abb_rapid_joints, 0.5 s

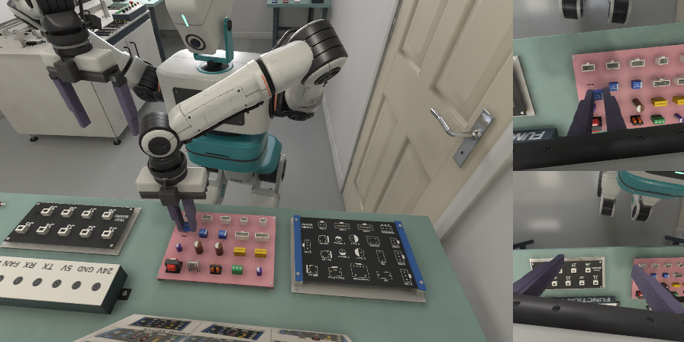R joints 155 36 -114 101 -38 99 -122, 334 -165 241, 0 0 -100, 0 100 0, 128. L joints 136 10 -127 93 -42 69 -109, 437 43 61, 0 0 -100, -23 97 0, 18. Torso joints 197. Base. Camera 753 302 583, -70 -19 -69, -25 97 -1
T_ROB_R: MoveAbsJ [154.7,35.9,-113.9,101.1,-37.9,99.5,-121.7], vmax, fine, tool0;
T_ROB_R: g_MoveTo 128.0;
T_ROB_L: MoveAbsJ [135.8,9.9,-127.3,92.9,-42.5,68.6,-108.7], vmax, fine, tool0;
T_ROB_L: g_MoveTo 18.1;
Set_torso [197.4];
Set_base [0.0,0.0,0.0];

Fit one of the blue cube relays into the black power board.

T_ROB_R: MoveAbsJ [154.7,35.8,-113.9,100.8,-37.9,99.7,-121.8], vmax, fine, tool0;
T_ROB_L: MoveAbsJ [137.1,21.5,-127.1,96.9,-47.5,73.8,-74.3], vmax, fine, tool0;
T_ROB_L: g_MoveTo 12.1;
Set_torso [196.2];
Set_base [-0.1,0.0,0.0];
